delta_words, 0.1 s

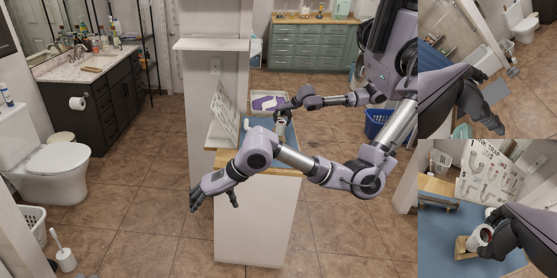R 396 758 1347, 0 100 -1, -77 1 64, 45, tips 14 17 124, 23 78 125, 5 77 124, -12 42 56, -28 40 51. L 9 588 576, 0 100 0, 99 0 -14, 96, tips 15 12 123, 26 -105 124, 5 -106 125, -16 -106 122, -40 -102 103. Base. Camera 919, -1 54 84, 100 2 0

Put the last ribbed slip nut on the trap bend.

R down 1 cw 25 close 15t502520497i499488498m500492498r500499500l500500500 L right 0 tipaway 0t500500500i500500500m500500500 B500500500
